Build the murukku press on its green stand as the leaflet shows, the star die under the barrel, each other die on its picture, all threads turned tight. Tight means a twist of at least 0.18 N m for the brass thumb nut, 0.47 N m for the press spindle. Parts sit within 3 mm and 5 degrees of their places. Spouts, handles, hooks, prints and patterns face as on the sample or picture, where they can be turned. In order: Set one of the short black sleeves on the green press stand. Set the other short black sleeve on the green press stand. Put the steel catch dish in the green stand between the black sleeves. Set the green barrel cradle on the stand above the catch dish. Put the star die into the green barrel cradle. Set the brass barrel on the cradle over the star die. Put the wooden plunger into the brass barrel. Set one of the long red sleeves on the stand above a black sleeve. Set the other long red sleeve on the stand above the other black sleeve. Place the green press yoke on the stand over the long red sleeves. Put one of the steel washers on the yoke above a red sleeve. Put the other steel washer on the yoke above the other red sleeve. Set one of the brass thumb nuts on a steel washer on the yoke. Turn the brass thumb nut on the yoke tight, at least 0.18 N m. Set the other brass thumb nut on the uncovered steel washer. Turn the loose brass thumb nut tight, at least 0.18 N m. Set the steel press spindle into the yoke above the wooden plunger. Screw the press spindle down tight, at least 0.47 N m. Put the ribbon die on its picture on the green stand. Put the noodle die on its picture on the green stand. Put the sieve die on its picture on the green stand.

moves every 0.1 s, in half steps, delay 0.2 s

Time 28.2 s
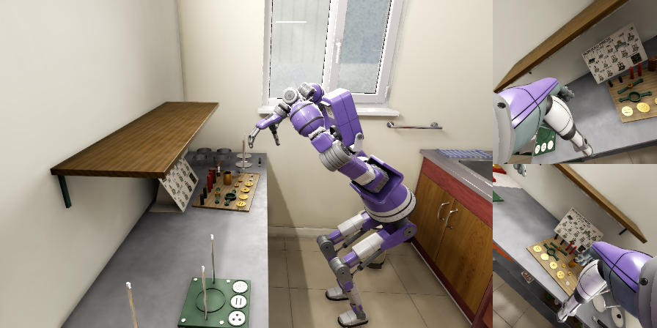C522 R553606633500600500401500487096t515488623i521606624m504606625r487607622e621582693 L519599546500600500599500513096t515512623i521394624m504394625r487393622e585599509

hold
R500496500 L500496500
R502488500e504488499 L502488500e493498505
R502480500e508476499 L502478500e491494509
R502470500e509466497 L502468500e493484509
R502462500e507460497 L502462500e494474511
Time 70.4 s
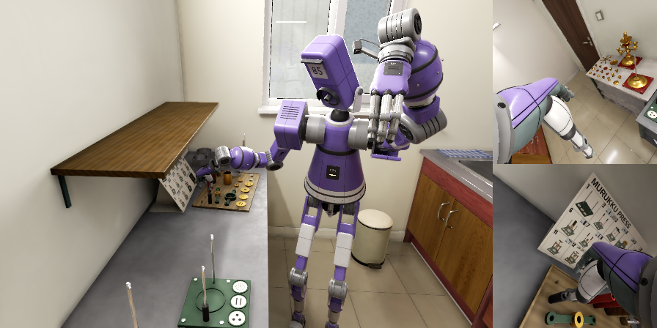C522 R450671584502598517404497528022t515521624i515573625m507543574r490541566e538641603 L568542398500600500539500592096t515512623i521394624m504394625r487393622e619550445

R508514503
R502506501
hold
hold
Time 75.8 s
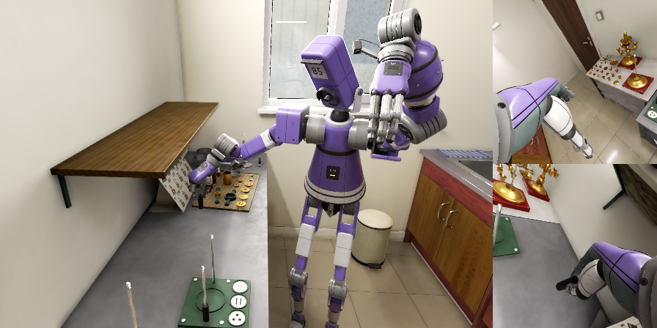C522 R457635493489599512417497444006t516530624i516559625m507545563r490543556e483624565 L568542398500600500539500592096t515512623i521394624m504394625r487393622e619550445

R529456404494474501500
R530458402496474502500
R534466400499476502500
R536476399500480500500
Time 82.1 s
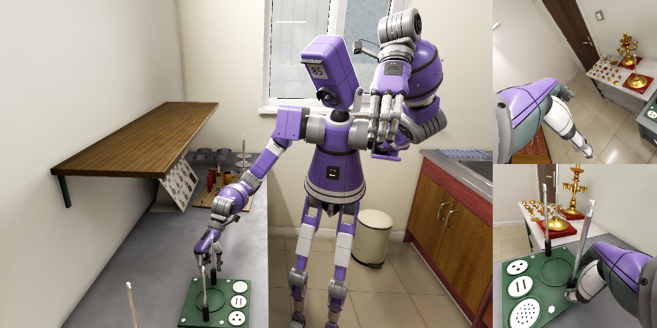C522 R471680445522591466420497440021t515521624i515572625m506543571r490540564e504647547 L568542398500600500539500592096t515512623i521394624m504394625r487393622e619550445

Rm500500502r500500501
Rm500500501
R502498501
R502484501
R500464500
R498438499
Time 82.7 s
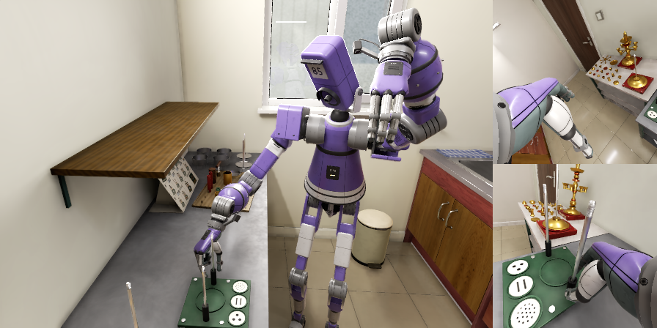C522 R472678445522591466420498440021t515521624i515572625m506543574r490540566e504647548 L568542398500600500539500592096t515512623i521394624m504394625r487393622e619550445

R500418500
R502408501
R500402500
R500404500e467468480
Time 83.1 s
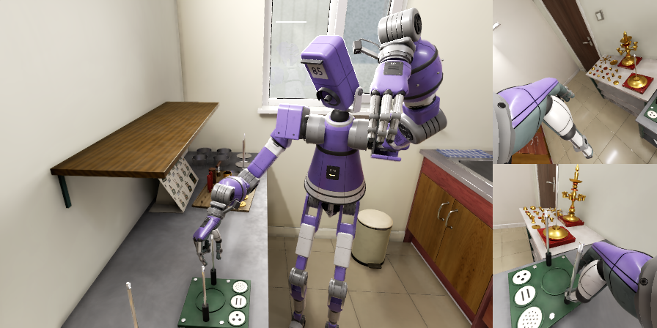C522 R472660445522591466420497440021t515521624i515572625m506543574r490540566e499643546 L568542398500600500539500592096t515512623i521394624m504394625r487393622e619550445

R500416500
R499440504
R498466513501502498500t500497500i500503500
R495482533501504498500t500492500i500508500
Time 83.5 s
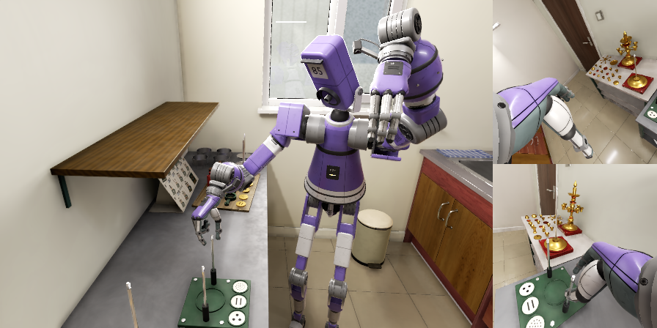C522 R471644446522591466420497440021t515521624i515572625m506543574r490540566e494638542 L568542398500600500539500592096t515512623i521394624m504394625r487393622e619550445

R491494557504506498500t500487500i500513500
R487502583507508497500t500484500i500516500
R486506596507512497500t500482500i500517500
R484510603507512497500t500482499i500517499
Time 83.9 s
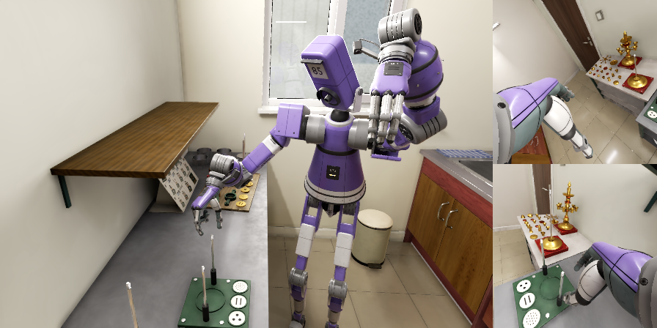C522 R469643460522592468417500445046t515506625i515589626m506544574r490540566e492637551 L568542398500600500539500592096t515512623i521394624m504394625r487393622e619550445

R483512607508512496500t500485498i500513498
R486514606508512496500i500507498
R485514605509512497500
R483516604509512497500
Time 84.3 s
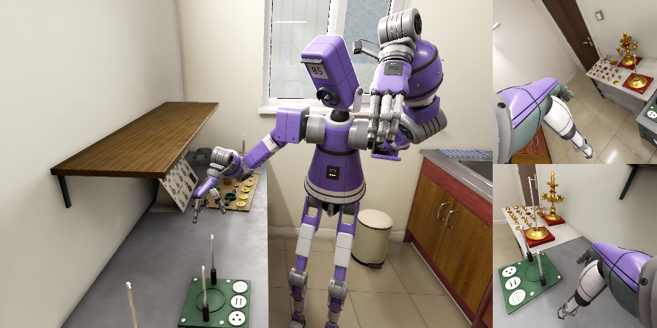C522 R466645481521593470412505452069t515489623i515603624m506544574r490540566e496638570 L568542398500600500539500592096t515512623i521394624m504394625r487393622e619550445

R485516605508512496500
R485518605508512496500
R483520604508512496500
R485522605507512497500
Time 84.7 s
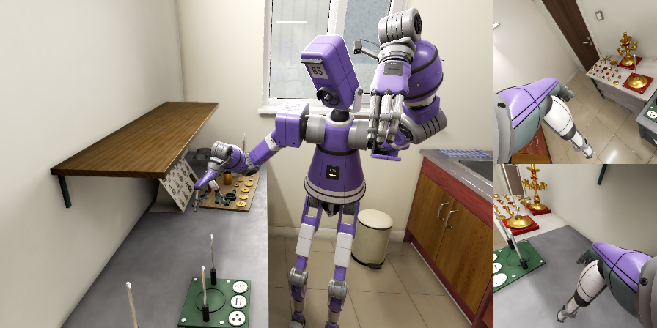C522 R462649507521594473408510462070t515488623i515602625m506544574r490540566e505639585 L568542398500600500539500592096t515512623i521394624m504394625r487393622e619550445

R488522603507512497500
R493524606507512497500
R497522604506514499500
R503520603506516499500
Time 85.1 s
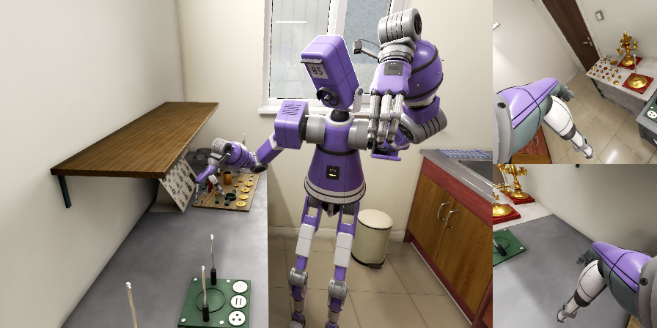C522 R460653530521595475405513471070t515488623i515602625m506544574r490540566e518640596 L568542398500600500539500592096t515512623i521394624m504394625r487393622e619550445

R506518605506516499500
R507514604506516502500
R511514606506516502500
R513514605506518502500
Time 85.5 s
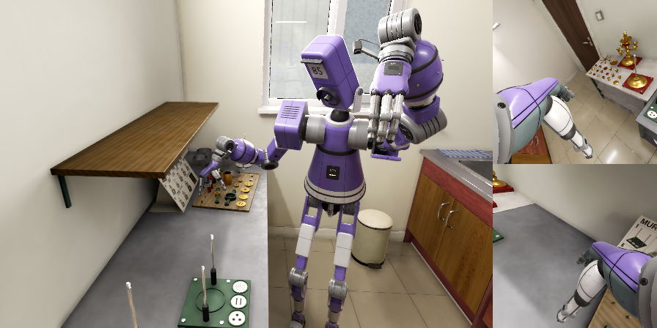C522 R461657551518595476403514482070t515488623i515602625m506544574r490540566e533639604 L568542398500600500539500592096t515512623i521394624m504394625r487393622e619550445

R515514604508520503500
R517514603508520503500
R522514604507520504500e566492506
R524512601507520504500e562494501
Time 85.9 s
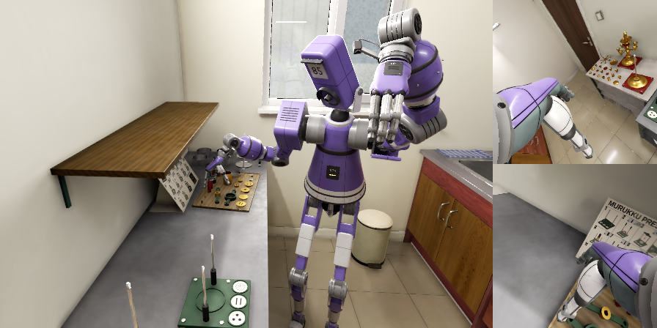C522 R465660577512597479401512499070t515488623i515602625m506544574r490540566e549636609 L568542398500600500539500592096t515512623i521394624m504394625r487393622e619550445

R527512603507520504500
R530508602507522504500
R532504603508522503500
R532504603508522503500
